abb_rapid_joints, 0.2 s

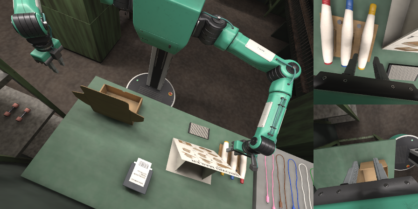R joints 107 65 -102 110 -83 91 -48, 532 -357 283, 1 -1 -100, -100 -6 -1, 38. L joints 86 80 -104 84 91 -72 5, 515 636 100, 1 0 -100, 1 -100 0, 38. Torso joints 651. Base. Camera 812 155 864, -46 -3 -89, -36 92 15
T_ROB_R: MoveAbsJ [107.4,64.6,-102.0,110.4,-82.5,91.0,-48.2], vmax, fine, tool0;
T_ROB_R: g_MoveTo 37.8;
T_ROB_L: MoveAbsJ [86.3,80.2,-103.9,84.3,91.3,-71.7,4.8], vmax, fine, tool0;
T_ROB_L: g_MoveTo 38.3;
Set_torso [650.7];
Set_base [0.0,0.0,0.0];

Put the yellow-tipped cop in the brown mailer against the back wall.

T_ROB_R: MoveAbsJ [107.4,64.0,-102.0,110.2,-82.5,91.0,-47.9], vmax, fine, tool0;
T_ROB_L: MoveAbsJ [86.0,79.9,-104.0,83.5,91.5,-71.4,4.3], vmax, fine, tool0;
Set_base [-0.2,-0.5,0.0];
